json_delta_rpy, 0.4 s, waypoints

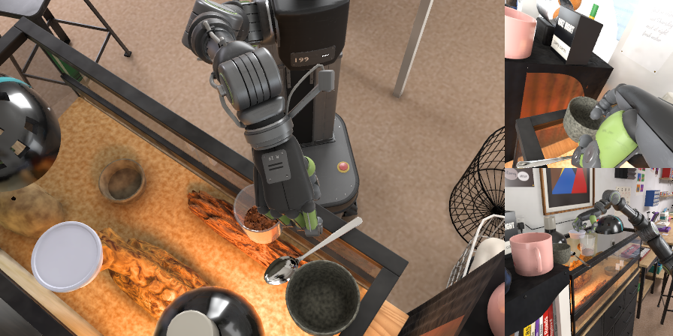R 601 -97 1432, 20 34 -92, 98 -15 15, 17, tips 19 28 97, 20 73 98, 6 50 70, -12 46 64, -26 44 58. Camera 828 -160 2149, -40 -2 -92, 15 98 -9

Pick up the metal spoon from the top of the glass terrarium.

{"arm": {"position": {"x": -3.3, "y": 26.6, "z": -49.0}, "rotation": {"roll": -19.8, "pitch": 5.8, "yaw": 16.1}, "grip": 0.21, "thumb": {"thumb_x": 0.1, "thumb_y": -0.2, "thumb_z": 0.0}, "index": {"index_x": 0.4, "index_y": 0.2, "index_z": 0.6}, "middle": {"middle_x": 0.0, "middle_y": 0.0, "middle_z": 0.1}, "ring": {"ring_x": 0.0, "ring_y": 0.0, "ring_z": 0.1}, "little": {"little_x": 0.7, "little_y": 0.2, "little_z": -0.6}}}
